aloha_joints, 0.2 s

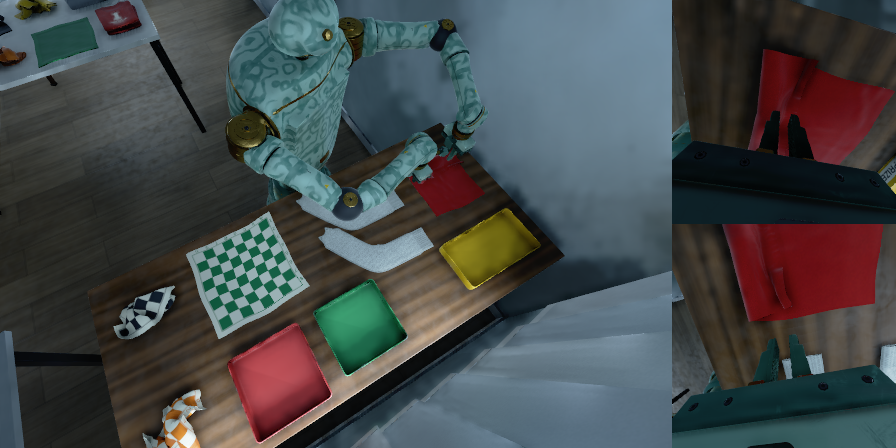R joints 85 1 -86 81 -134 94 -12, 471 109 86, 1 22 -97, 89 -44 -9, 16. L joints 100 47 -105 92 116 -91 -43, 534 274 78, -3 1 -100, 90 -43 -3, 13. Torso joints 257. Base. Camera 587 -554 1005, -24 35 -91, 83 56 0
[1.746, 0.814, -1.827, 1.604, 2.029, -1.583, -0.759, 0.12, 1.479, 0.012, -1.493, 1.421, -2.330, 1.646, -0.208, 0.15, 0.257, 0.000, 0.000, 0.000]

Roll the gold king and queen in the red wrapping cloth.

[1.729, 0.843, -1.827, 1.684, 1.966, -1.534, -0.718, 0.12, 1.479, 0.012, -1.493, 1.420, -2.330, 1.646, -0.208, 0.15, 0.257, 0.000, 0.000, 0.000]
